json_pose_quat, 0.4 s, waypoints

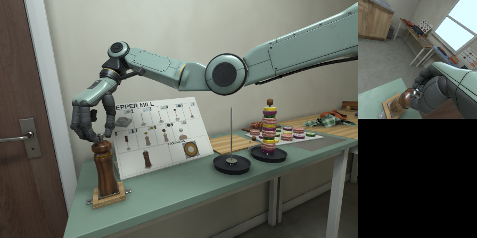R 810 136 202, 0 0 -100, 23 97 0, 26, tips 20 34 149, 31 78 150, 8 80 150, -13 48 79. Base. Camera 404 488 325, 40 -90 -19, -92 -39 -6
{"arm": {"position": [0.810, 0.136, 0.202], "rotation": [0.001, -0.115, -0.993, 0.000], "gripper": 0.026, "thumb": [0.020, 0.034, 0.149], "index": [0.031, 0.078, 0.150], "middle": [0.008, 0.080, 0.150], "ring": [-0.013, 0.048, 0.079]}, "base": [0.000, 0.000, 0.000]}

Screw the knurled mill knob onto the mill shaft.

{"arm": {"gripper": 0.018, "index": [0.031, 0.071, 0.150], "middle": [0.008, 0.072, 0.150]}}
